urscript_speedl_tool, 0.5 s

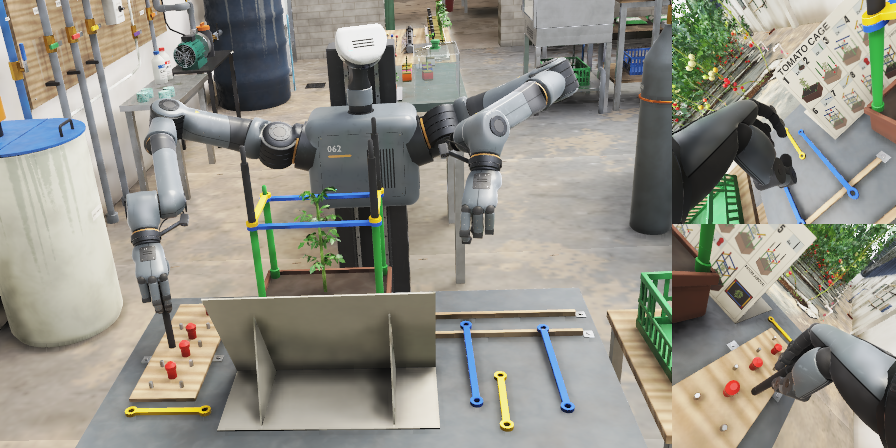R -441 789 1415, 2 100 -5, 20 -6 -98, 10, tips 17 31 124, 24 57 125, 6 57 125, -13 40 66. L 225 649 1341, 0 100 0, 26 0 97, 14, tips 17 -25 108, 26 -68 109, 6 -44 75, -13 -41 67. Base. Camera 910, -3 40 91, 100 8 0

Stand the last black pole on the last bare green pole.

speedl(in_tool([0.000, 0.003, -0.047, 0.00, 0.00, 0.00]), a=5) # right
rq_move(255) # right
set_thumb([0.007, 0.050, -0.025]) # right
set_index([-0.003, -0.029, -0.015]) # right
set_middle([0.000, -0.026, -0.015]) # right
set_ring([0.000, 0.000, -0.010]) # right
speedl(in_tool([0.000, 0.000, 0.000, 0.00, 0.00, 0.00]), a=5) # left
rq_move(217) # left
set_thumb([0.000, 0.000, 0.000]) # left
set_index([0.000, 0.000, 0.000]) # left
set_middle([0.000, 0.000, 0.000]) # left
set_ring([0.000, 0.000, 0.000]) # left
set_base([0.000, 0.000, 0.000])
